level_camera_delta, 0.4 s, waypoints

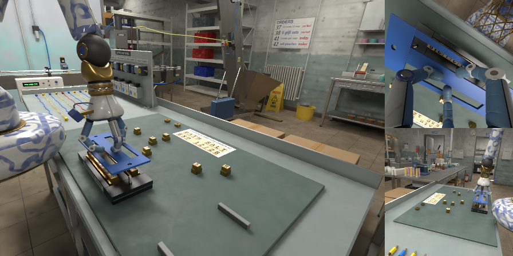R -206 261 495, 11 99 -11, -67 15 73, 29, tips 0 -19 130, 22 9 132, -22 9 132. Base. Camera 346, 2 35 94, 100 -4 0

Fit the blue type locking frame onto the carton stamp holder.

R498506502501500503486t500500500i491499496m509499496 B500500500
